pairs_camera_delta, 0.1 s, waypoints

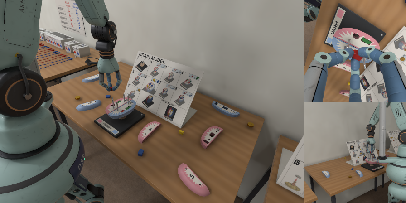R -194 -66 779, -4 81 58, 63 -43 65, 10, tips 0 -12 146, 12 7 146, -12 7 146. Base. Camera 598, 4 -81 -58

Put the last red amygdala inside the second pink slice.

position x=-6 y=+38 z=+28 rotation rx=+0.2 ry=+0.8 rz=+0.5 grip=-10 thumb thumb_x=+0 thumb_y=+3 thumb_z=-1 index index_x=-9 index_y=-3 index_z=-4 middle middle_x=+9 middle_y=-2 middle_z=-4 | base forward=+0 left=-1 turn_left=+0.0
